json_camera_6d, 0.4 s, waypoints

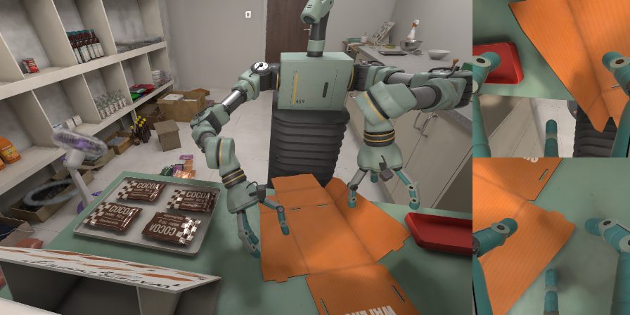R 69 199 533, 45 89 -9, -89 46 2, 90, tips 0 -53 146, 46 26 147, -46 27 147. L 366 94 565, 26 88 41, -95 30 -3, 130, tips 0 73 147, 63 -37 147, -63 -36 147. Base. Camera 527, -3 -83 -56
{"right": {"position": [0.069, 0.199, 0.533], "rotation": [-0.056, -0.071, -0.996, -0.890, 0.456, 0.017], "gripper": 0.090, "thumb": [0.000, -0.053, 0.146], "index": [0.046, 0.026, 0.147], "middle": [-0.046, 0.027, 0.147]}, "left": {"position": [0.366, 0.094, 0.565], "rotation": [0.147, 0.379, -0.914, -0.953, 0.301, -0.028], "gripper": 0.130, "thumb": [0.000, 0.073, 0.147], "index": [0.063, -0.037, 0.147], "middle": [-0.063, -0.036, 0.147]}, "base": [0.000, 0.000, 0.000]}

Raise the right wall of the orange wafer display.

{"right": {"position": [0.067, 0.206, 0.541], "rotation": [-0.063, -0.070, -0.996, -0.892, 0.452, 0.024], "gripper": 0.090, "thumb": [0.000, -0.053, 0.146], "index": [0.046, 0.027, 0.146], "middle": [-0.046, 0.026, 0.147]}, "left": {"position": [0.366, 0.169, 0.617], "rotation": [0.143, 0.382, -0.913, -0.955, 0.296, -0.025], "gripper": 0.130, "thumb": [0.000, 0.073, 0.147], "index": [0.063, -0.037, 0.147], "middle": [-0.064, -0.036, 0.147]}, "base": [0.000, 0.000, 0.000]}
